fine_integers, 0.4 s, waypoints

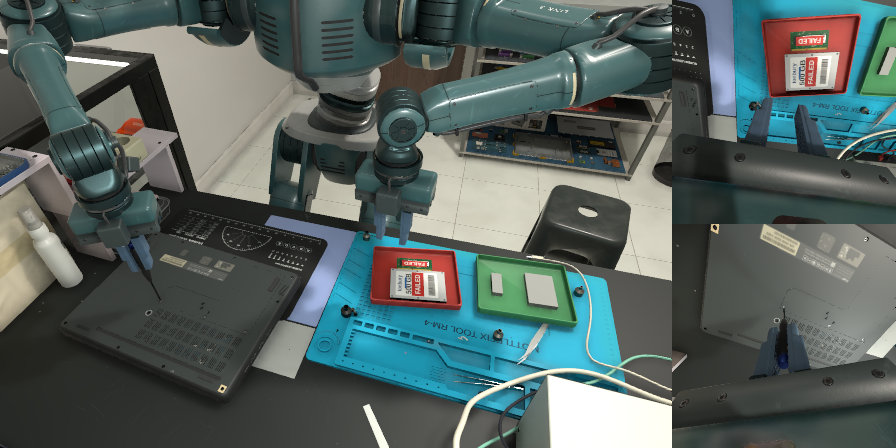R 501 -148 131, -1 0 -100, -55 83 1, 10. L 329 224 150, -2 0 -100, 4 100 0, 28. Base. Camera 824 327 625, -69 -28 -67, -35 94 -3
50053,-14761,13083,8989,-29977,-94,989,32867,22450,15005,-644,-31254,-53,2800,0,0,0

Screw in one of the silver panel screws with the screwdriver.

50054,-14762,12886,10673,-29416,-84,0,32873,22439,15013,-642,-31258,-55,2800,0,-8,-3
